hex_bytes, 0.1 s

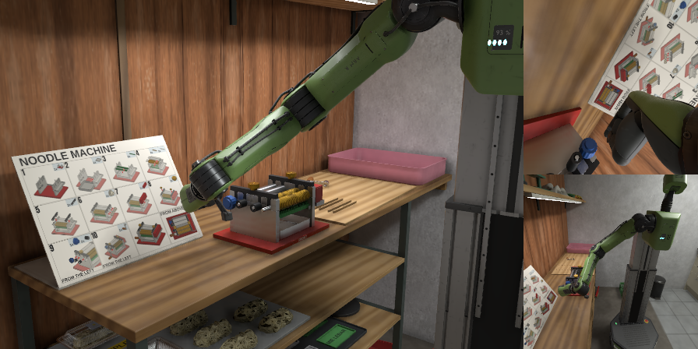R -124 345 1238, 37 24 90, -88 39 26, 0, tips 21 44 80, 17 46 124, 6 43 74, -10 40 66. Base. Camera 469, 0 22 98, 100 0 0

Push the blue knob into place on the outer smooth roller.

8008008007F5809804FFF800800800800800800800800800800800800800800800
